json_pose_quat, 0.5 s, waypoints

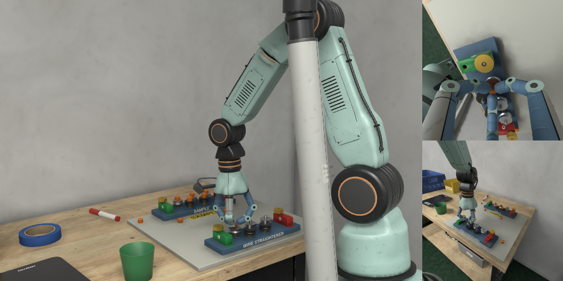R 309 92 57, -7 -2 -100, 67 -74 -3, 11, tips 0 -12 131, 11 6 131, -13 7 131. Base. Camera -599 803 509, 80 -57 -19, -58 -81 -2
{"arm": {"position": [0.309, 0.092, 0.057], "rotation": [0.003, -0.932, -0.359, 0.036], "gripper": 0.011, "thumb": [0.000, -0.012, 0.131], "index": [0.011, 0.006, 0.131], "middle": [-0.013, 0.007, 0.131]}, "base": [0.000, 0.000, 0.000]}

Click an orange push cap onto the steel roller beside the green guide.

{"arm": {"position": [0.309, 0.092, 0.063], "rotation": [0.003, -0.932, -0.359, 0.038], "gripper": 0.000, "thumb": [0.000, -0.002, 0.125], "index": [-0.003, -0.002, 0.121], "middle": [0.002, -0.002, 0.120]}}
